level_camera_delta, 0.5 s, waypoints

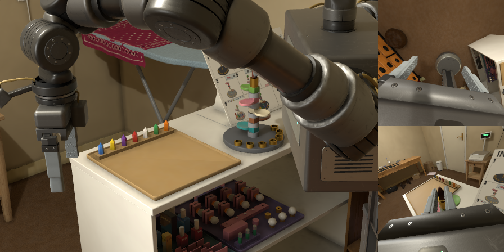R 200 658 1925, -98 21 -4, -4 0 100, 17. L -220 467 907, 0 100 0, 2 0 100, 110. Camera 1688, -1 40 92, 100 3 0

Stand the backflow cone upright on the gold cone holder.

R499510500500500500495 L500500500500500500500
